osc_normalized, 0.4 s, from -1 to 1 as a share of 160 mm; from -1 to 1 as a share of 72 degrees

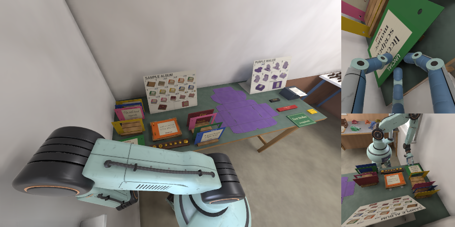R 374 171 28, 77 -34 -54, -49 22 -84, 24, tips 0 -20 147, 17 10 147, -18 10 147. Base. Head -43 50. Camera 27 157 731, 47 -45 -76, -69 -73 0

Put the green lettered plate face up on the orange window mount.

[-0.143, 0.066, 0.106, 0.000, 0.000, 0.000, 0.67, 0.000, 0.000, 0.000, 0.000, 0.000, 0.000, 0.000, 0.000, 0.000, 0.000, 0.000, 0.000, 0.000, 0.000]
